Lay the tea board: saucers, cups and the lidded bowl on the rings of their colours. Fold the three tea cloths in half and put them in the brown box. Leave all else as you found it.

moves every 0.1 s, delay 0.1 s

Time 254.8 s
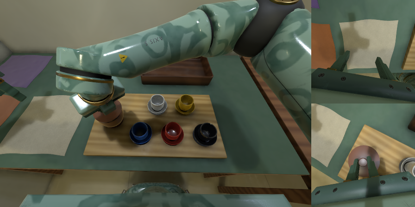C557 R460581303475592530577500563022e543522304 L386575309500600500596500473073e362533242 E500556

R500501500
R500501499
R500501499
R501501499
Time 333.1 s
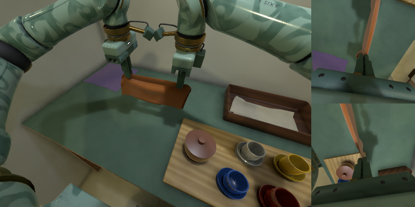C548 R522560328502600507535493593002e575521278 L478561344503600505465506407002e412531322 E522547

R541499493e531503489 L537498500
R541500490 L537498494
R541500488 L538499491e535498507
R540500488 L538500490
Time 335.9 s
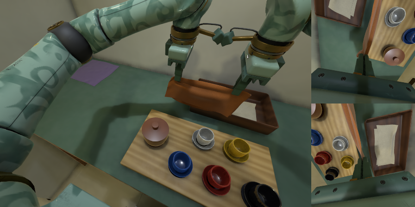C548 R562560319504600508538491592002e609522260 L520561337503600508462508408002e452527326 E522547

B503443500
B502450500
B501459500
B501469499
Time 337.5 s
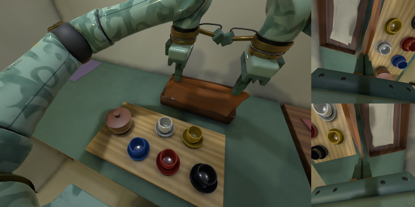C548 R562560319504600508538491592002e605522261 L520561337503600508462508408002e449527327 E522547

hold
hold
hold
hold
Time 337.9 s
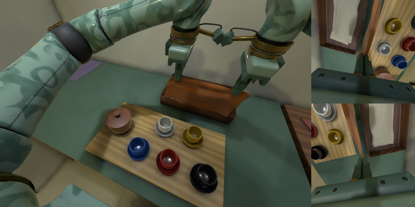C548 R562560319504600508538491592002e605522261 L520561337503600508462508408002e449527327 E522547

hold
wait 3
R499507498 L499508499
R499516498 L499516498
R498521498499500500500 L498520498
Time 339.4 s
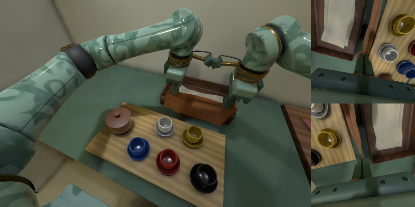C548 R561576320503600507538492592002e607533262 L519577338503600507462507408002e448540328 E522547

R507511516502500499500 L506511516503500499500e508515498
R508510516502500499500 L507510517503500499500e508513498
R507510516503500499500 L507509517503500499500
R507510517503500499500 L506510517
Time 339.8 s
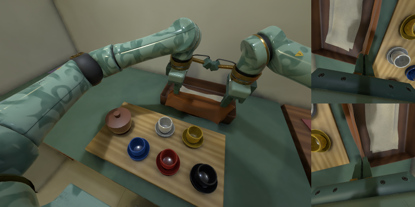C548 R564582327504599509538490592002e605536264 L522583345504599510462511408002e451545327 E522547

R507510518503500499500 L506510518503500499500
R508510517503500499500 L507510518503500499500
R508510516503500498500 L507510518503500499500
R508509517 L507509518503500499500
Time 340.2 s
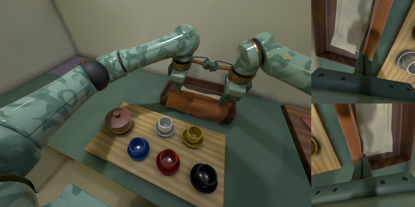C548 R567586334505599512538487592002e602539266 L525587351505599512462513408002e455549326 E522547

R507510517503500499500 L506509518504500499500
R507510517503500499500 L506509518504500499500
R508510517503500498500 L507509518503500499500
R508509518503500498500 L507509518503500499500
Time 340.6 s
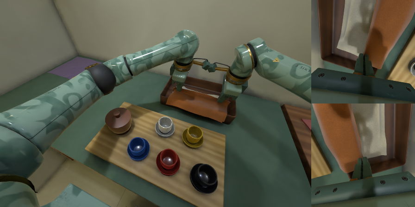C548 R570591342506598516537483591002e599541268 L528591360507598516462517409002e459552325 E522547

R508509517503500498500 L506509518504500499500
R508510517503501499500 L506509518504500499500
R508510517503501499500 L507509518504500499500
R508510517504500498500 L507510518504500499500
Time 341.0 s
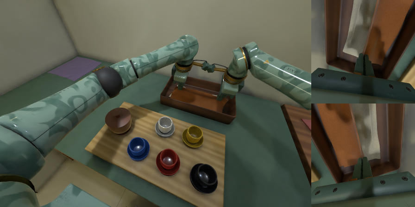C548 R573594348508598519537479591002e595544271 L531595366508598519463521410002e464553323 E522547

R508510517504500498500 L506510518504500498500
R507510516504500498500 L506510518504500498500
R508510516503500498500 L506510517504500499500
R507509514503500498500 L505508515504500499500
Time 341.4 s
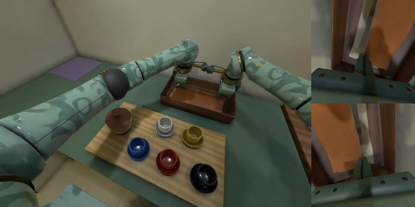C548 R576600357510597524537474589002e589546273 L535601375510597523463525411002e469554321 E522547

R505507511 L504506512
R503503506502500499500 L502502508
hold
L499498501
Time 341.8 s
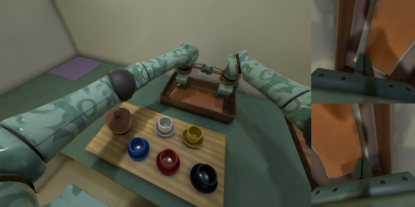C548 R578603362511596526536471589002e584548275 L537604379511596526463528411002e474553319 E522547

hold
hold
hold
R501497499 L499497500
R501496499500501500537 L499495500501500500537
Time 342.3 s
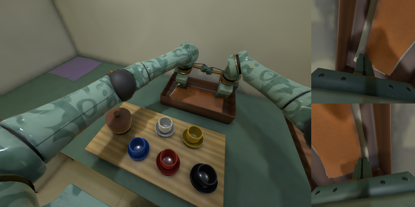C548 R578603362511596527536471588002e585548275 L537604380511596526463529412002e474553320 E522547

R501496499
R500498500500500500500
hold
R500498500 L500498500
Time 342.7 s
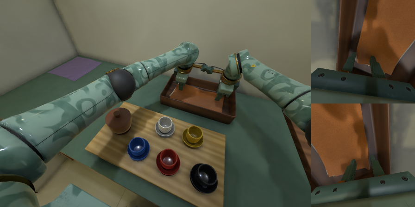C548 R579602362511596527537471588039e585547275 L537603380511596527463529412039e474553320 E522547

R502495503502500499500 L501495504502499499500
R504491507505500498500 L503491507505499498500
R505486509506500497500 L503487509506500498500
R504482507505500498500 L502483508506500498500
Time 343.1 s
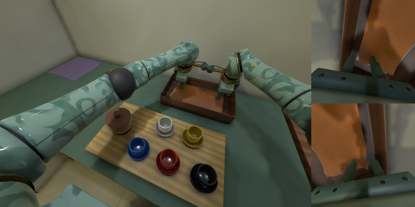C548 R580600363512595530536468587039e585547275 L537601381512595530464532412039e474552320 E522547

R502477503503500499500 L500478503504500498500
R499475497 L499475497
R495476489498500501500 L496476490498500501500
R493479483496500501500 L493479484496500502500
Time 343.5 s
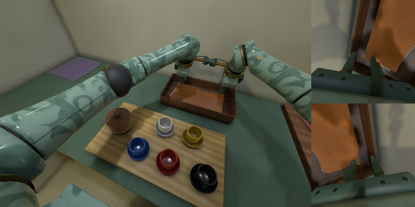C548 R580592365514593534536463586039e587543275 L538593383515592535465538415039e471550321 E522547

R491481479495500502500 L492482479495500502500
R491482478495500502500 L491483477494500502500
R491483477494500503500 L491482476494500502500
R491483477494500503500 L491482477494500502500
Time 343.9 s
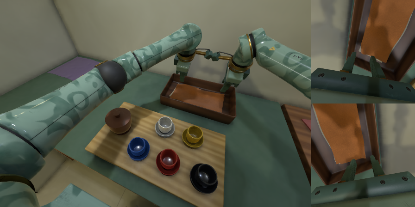C548 R577584357512595529536469588039e593538272 L535585375512595530464532412039e467548323 E522547

R490482477494500502500 L491483477494500503500
R490482477494500502500 L491483477494500503500
R491483477494500503500 L491483476494500503500
R491483478494500503500 L491483477494500502500
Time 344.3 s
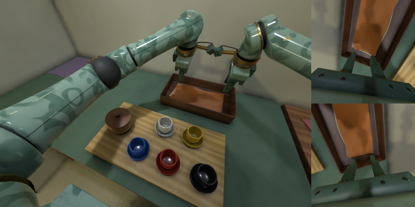C548 R574578349510597523537475590039e597533270 L531579367509597524463525411039e463546325 E522547

R491483479495500502500 L491484478494500502500
R491484480495500502500 L492485479494500502500
R493486483495500502500 L493486481495500502500
R494488485496500502500 L494487484496500502500
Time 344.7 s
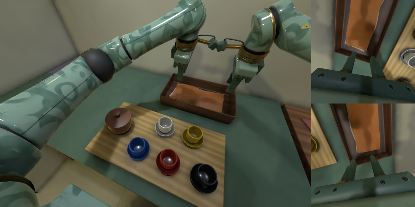C548 R570570339506599515538484591039e599528267 L527571358507599516462517409039e459541326 E522547

R495490487496500501500 L494490486496500502500
R495491488497500501500 L495491488496500502500
R496493490498500501500 L496493490
R497494493498500501500 L497494493
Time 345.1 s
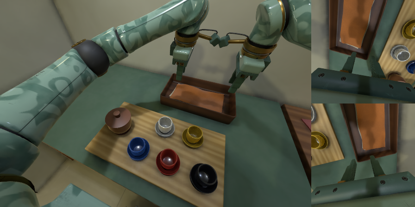C548 R568566334505599510538489592039e600525266 L525568352504599511462512408039e457536327 E522547

R498496496 L498497495499500500500
L499498498
hold
hold
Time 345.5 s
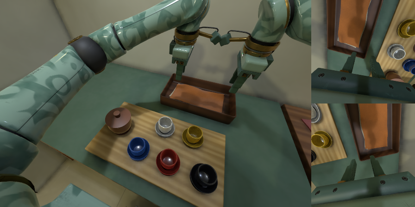C548 R567565332504600508538491592039e601524266 L524566350504600509462510408039e456534327 E522547

hold
hold
L500499499
L501499499
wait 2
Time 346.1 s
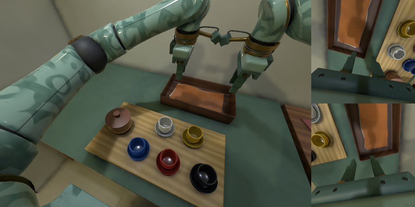C548 R567565332504600508538491592039e601524266 L524566350504600509462510408039e456534327 E522547

hold
B500502500
B500510500
B499521500
B499532500
